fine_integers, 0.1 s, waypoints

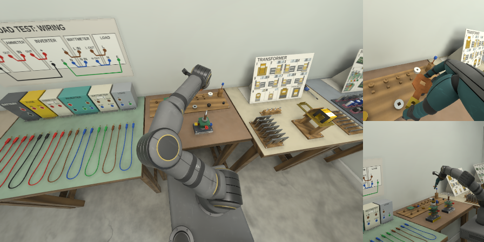R 537 -39 193, 33 21 -92, 54 -84 0, 46, tips 13 0 105, 13 79 106, 5 38 52. Base. Head -10 52. Camera 14 146 613, 61 -11 -79, -17 -99 0
53676,-3939,19302,-28518,-8310,-5870,4621,1256,-50,10504,1268,7890,10574,543,3773,5241,0,0,0,-1733,9087

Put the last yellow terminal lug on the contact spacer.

44952,-3941,19262,-30228,-3260,-6153,3086,1347,1260,10600,1378,6635,10636,543,3775,5232,-21,-4,0,-1735,9087
